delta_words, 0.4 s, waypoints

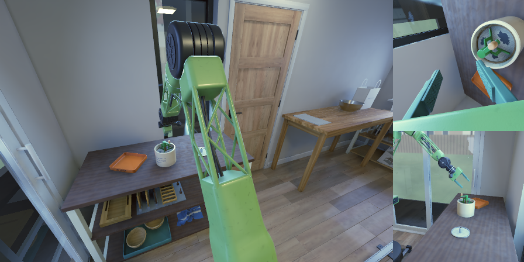R -221 442 921, -29 68 67, 28 73 -62, 70. Camera 1578, 0 44 90, 100 0 0

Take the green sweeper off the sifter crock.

R left 1 down 7 tipaway 1 ccw 8 tipright 8
